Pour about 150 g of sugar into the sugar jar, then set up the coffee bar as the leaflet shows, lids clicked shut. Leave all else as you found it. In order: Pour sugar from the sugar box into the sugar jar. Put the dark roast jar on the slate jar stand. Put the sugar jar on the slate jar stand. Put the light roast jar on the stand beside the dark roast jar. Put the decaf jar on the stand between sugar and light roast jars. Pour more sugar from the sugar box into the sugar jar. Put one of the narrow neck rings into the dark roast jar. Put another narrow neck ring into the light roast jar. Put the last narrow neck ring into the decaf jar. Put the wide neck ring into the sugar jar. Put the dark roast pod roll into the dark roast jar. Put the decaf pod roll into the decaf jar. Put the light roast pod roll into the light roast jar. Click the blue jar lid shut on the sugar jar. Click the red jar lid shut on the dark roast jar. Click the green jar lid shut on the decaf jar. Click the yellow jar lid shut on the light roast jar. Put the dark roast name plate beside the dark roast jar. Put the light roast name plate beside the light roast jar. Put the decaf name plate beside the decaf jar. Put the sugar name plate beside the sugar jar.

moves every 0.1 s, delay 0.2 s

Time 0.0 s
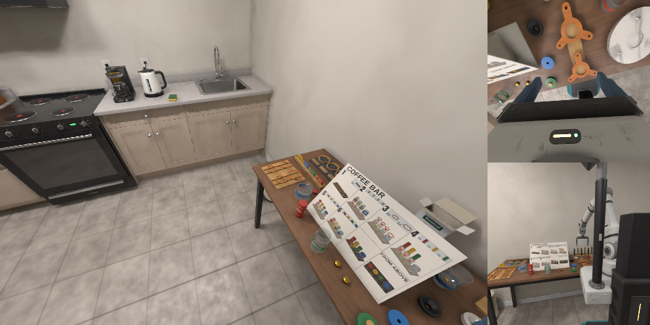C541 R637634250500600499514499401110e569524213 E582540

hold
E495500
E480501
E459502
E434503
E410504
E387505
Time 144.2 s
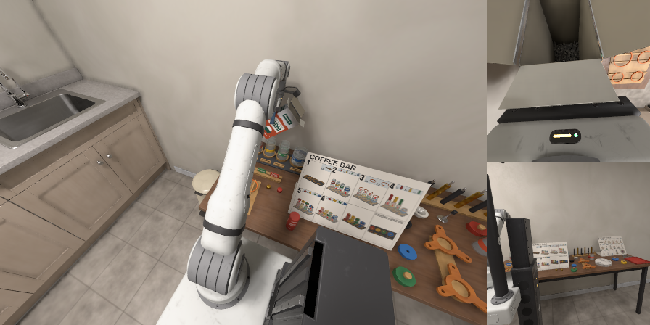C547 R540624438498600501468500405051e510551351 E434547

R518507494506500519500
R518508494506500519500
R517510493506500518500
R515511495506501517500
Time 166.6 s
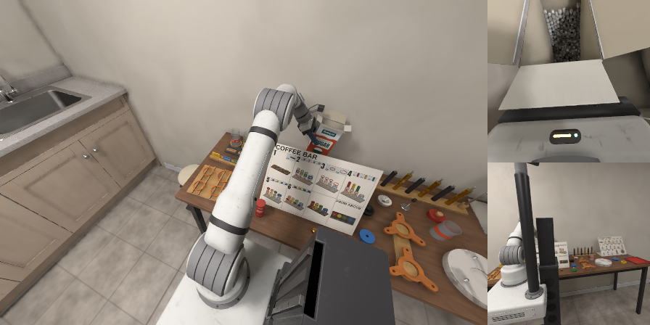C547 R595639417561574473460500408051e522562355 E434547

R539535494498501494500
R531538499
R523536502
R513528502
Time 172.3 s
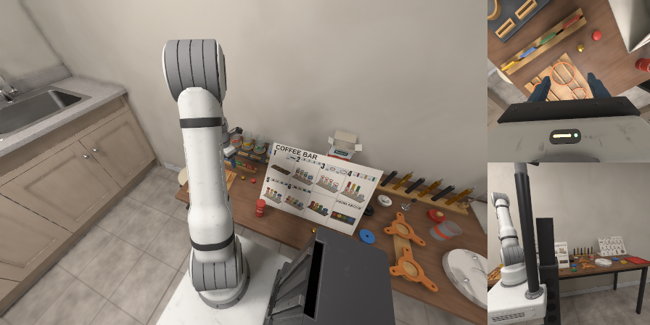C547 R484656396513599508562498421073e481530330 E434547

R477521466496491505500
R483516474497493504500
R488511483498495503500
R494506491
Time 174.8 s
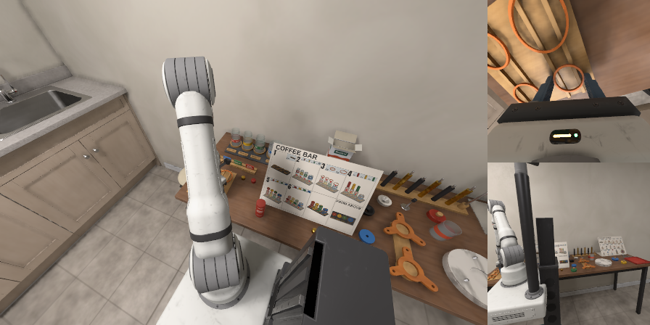C547 R468686374500600500578500437059e474540343 E434547

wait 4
R501488502
R502475506500501500500
R505467517500504500500
R508467530500506500500
R511472541499508500500
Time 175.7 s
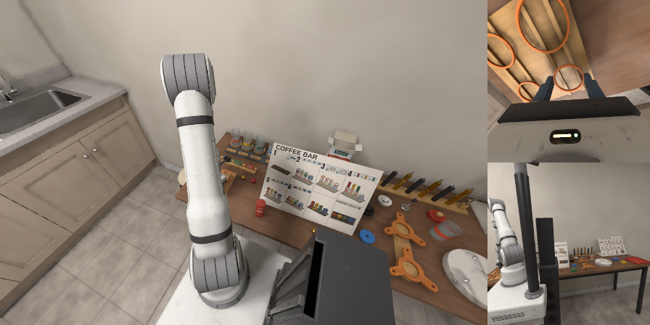C547 R469681375500600500578500437059e475537339 E434547

R513478546500509500500
R514481548500509500500
R514480548500509500500
R513480549500509500500
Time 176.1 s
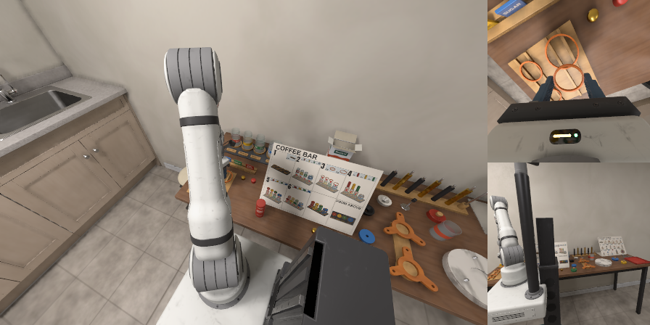C547 R472669388500600500571500430059e479535337 E434547

R513481549501510500500
R514481548501510500500
R514480548500509500500
R513480548500509500500
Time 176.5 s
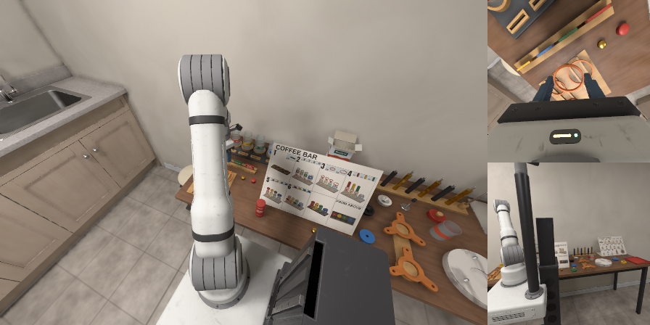C547 R479660412500600500559500419059e483539343 E434547

R513481549500509499500
R514481548501509499500
R513483549501509500500
R511491550501508500500
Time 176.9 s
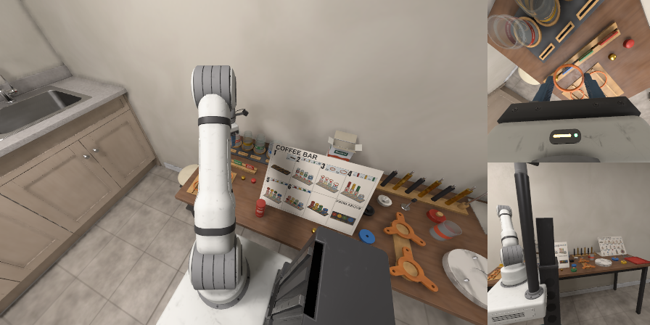C547 R485651432500600499547499412059e486548352 E434547

R508501551500505500500
R504511546500503500500
R502518537501501500500
R501519523
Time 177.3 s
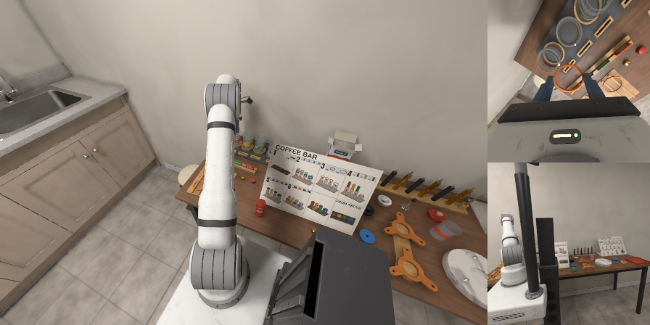C547 R490646454500600499537499407059e488564365 E434547

R500517511
R499510503
hold
hold
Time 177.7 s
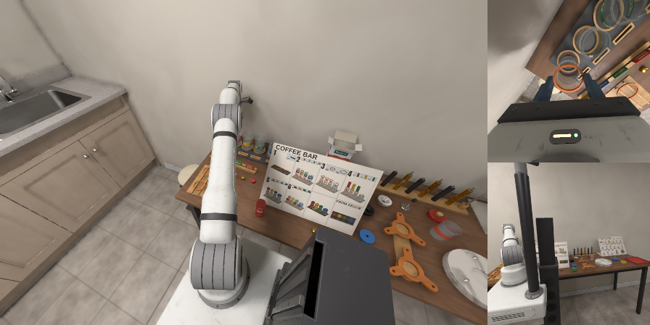C547 R491653464500600500536500407059e488582373 E434547

hold
R499501500
R499502499
R499503499
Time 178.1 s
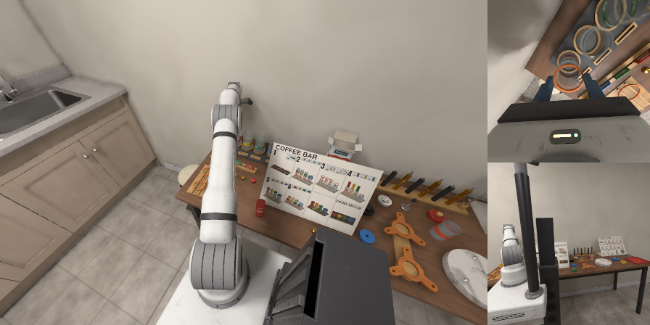C547 R490655465500600500536500407059e488582373 E434547

R500503499
R500503499
R500503500
R500502500
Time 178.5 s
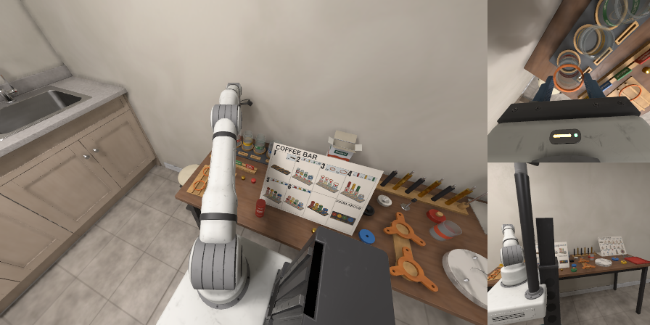C547 R490656464500600500536500407059e488582373 E434547

R500503500
R500506500
R500509500
R500511500
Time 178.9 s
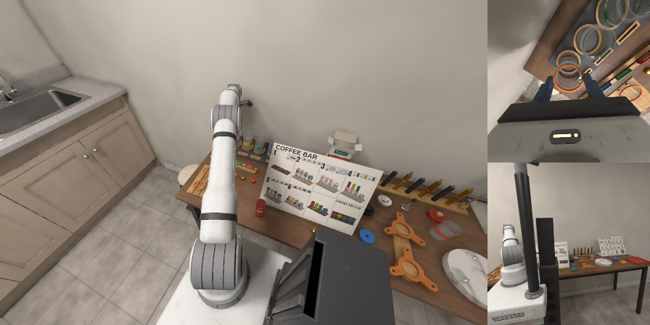C547 R490657464500600500536500407059e488582373 E434547

R500510500
R500506500
R500502500
hold
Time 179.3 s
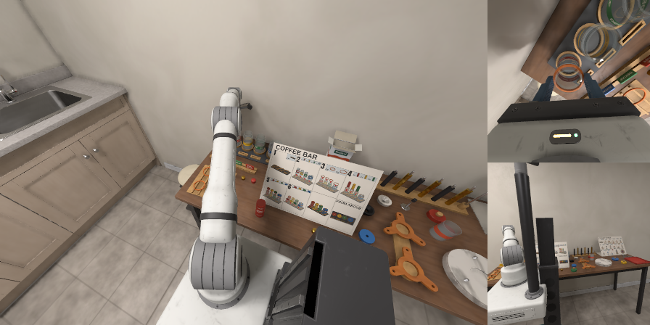C547 R490662464500600500536500407059e488584374 E434547

hold
R500500500500500500511
hold
hold
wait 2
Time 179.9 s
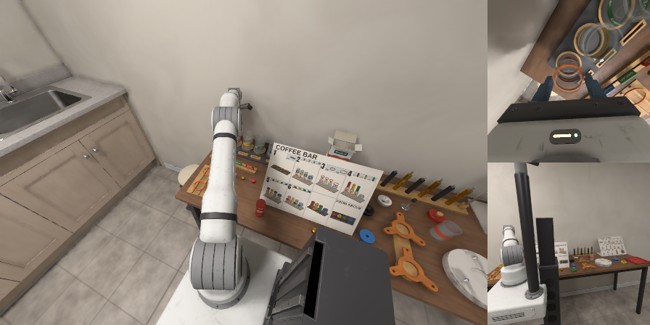C547 R490662464500600500536500407067e488584374 E434547

hold
R500488500
R499476498
R493470488501499500500
R485473478500497500503
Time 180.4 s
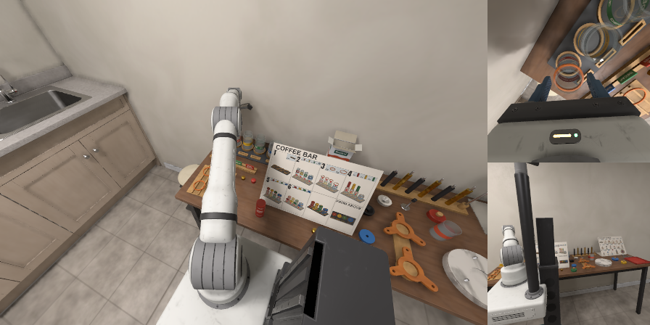C547 R490660464500600500536500407070e488583373 E434547

R478487467500495500500
R474504460500495500500
R472511457499495500500
R472512457499495500500
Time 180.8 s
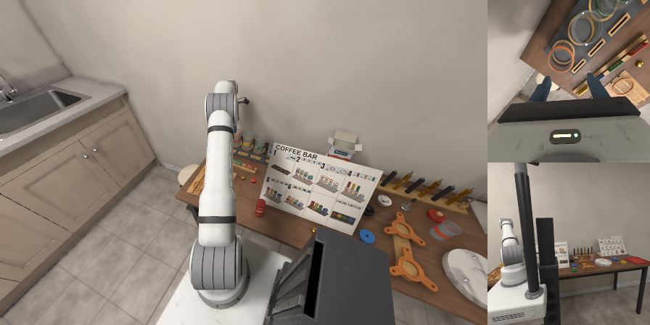C547 R484651456500600501540501408072e485567366 E434547

R472512457499494500500
R472512457500494500500
R472512457500495500500
R472512457499495500500
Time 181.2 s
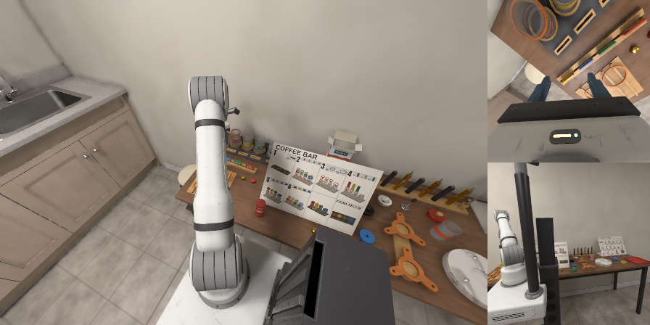C547 R472656437500600500547500412073e479553356 E434547

R472512457499495500500
R473513458499495501500
R476514463500495501500
R481515470500496500500
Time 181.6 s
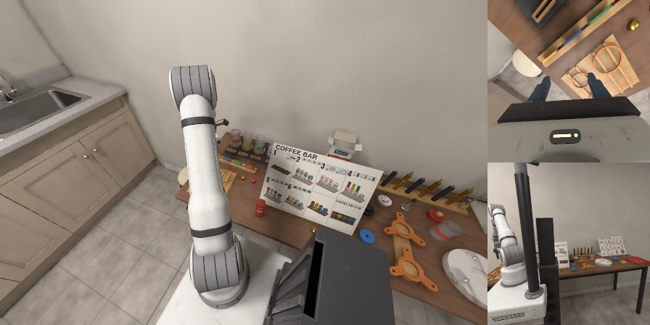C547 R461661421501600500554500416073e473545348 E434547

R488515481
R494515492499499500500
R498510498
hold
